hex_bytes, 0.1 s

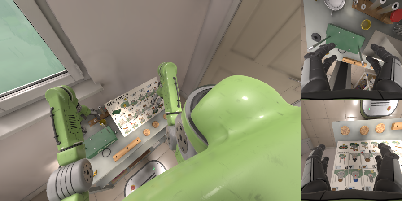R 81 586 426, 0 100 0, -79 0 -61, 126, tips 18 -74 147, 18 74 147, -18 74 147, -18 -74 147. L -362 593 269, 1 100 -2, 54 1 84, 88, tips 18 55 147, 18 -49 147, -18 -49 147, -18 49 147. Base. Camera 814, 0 81 59, 100 0 0

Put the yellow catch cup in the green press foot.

8008008008008008000008008008008008008008008008008008008008668798F58067F97B16FF8007E18008008278008008278008007D9800800800800
